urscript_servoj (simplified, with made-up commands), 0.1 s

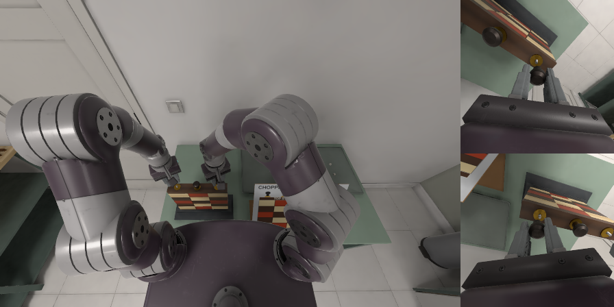R joints -43 18 17 110 0 34 17, 319 51 330, 0 0 -100, -44 90 0, 28. L joints 10 0 29 124 0 27 16, 317 234 331, -1 0 -100, -43 90 0, 27. Torso joints 896. Base. Head 0 54. Camera 15 1 942, 58 0 -81, 0 -100 0
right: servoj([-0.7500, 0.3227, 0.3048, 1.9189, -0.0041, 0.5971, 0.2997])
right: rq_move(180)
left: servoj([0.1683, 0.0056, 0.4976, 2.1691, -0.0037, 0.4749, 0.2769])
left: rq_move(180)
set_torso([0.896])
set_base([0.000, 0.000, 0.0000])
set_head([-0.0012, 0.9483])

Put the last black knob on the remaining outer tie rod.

right: servoj([-0.7536, 0.3244, 0.3114, 1.9225, -0.0037, 0.5797, 0.3073])
right: rq_move(255)
left: servoj([0.1639, 0.0078, 0.5060, 2.1724, -0.0010, 0.4573, 0.2745])
left: rq_move(255)
set_head([0.0007, 0.9485])
